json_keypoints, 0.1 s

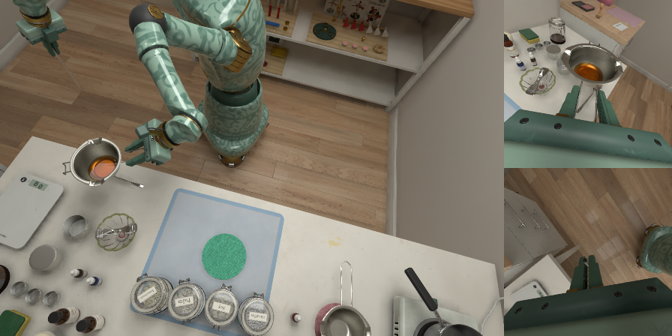R 676 -27 234, 16 -15 -98, -92 -37 -9, 5. L 590 457 229, 79 -26 -55, -29 -96 5, 33. Base. Camera 529 909 913, -29 -34 -89, -86 50 9
{"right": {"points": [656.5, -8.7, 351.2, 687.0, -22.2, 235.3, 664.3, -31.4, 233.0]}, "left": {"points": [494.5, 489.0, 294.6, 582.0, 431.8, 229.8, 597.2, 482.8, 227.3]}, "base": [0.0, 0.0, 0.000]}

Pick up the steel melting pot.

{"right": {"points": [656.4, -8.4, 351.3, 684.8, -22.8, 235.1, 666.3, -30.2, 233.3]}, "left": {"points": [500.4, 510.0, 274.1, 587.9, 450.1, 213.8, 600.6, 491.2, 207.2]}, "base": [-0.1, -0.1, 0.000]}
